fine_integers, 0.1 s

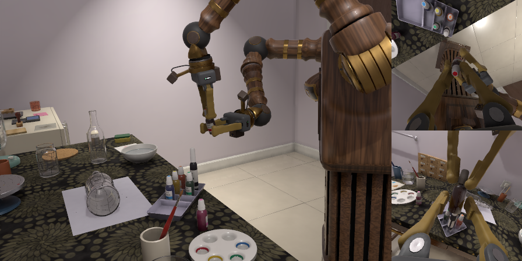R 429 138 180, 53 85 -2, 85 -53 1, 34. L 430 143 229, -7 -12 -99, 56 -83 6, 14. Camera 148 1036 418, 33 -91 -25, -94 -33 -6
42936,13776,17971,-16236,-9015,-16031,3425,42979,14330,22875,29116,8789,-1595,1438

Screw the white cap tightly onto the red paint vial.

42792,13611,17901,-16511,-9162,-15833,3425,42980,14306,22873,29121,8816,-1611,0
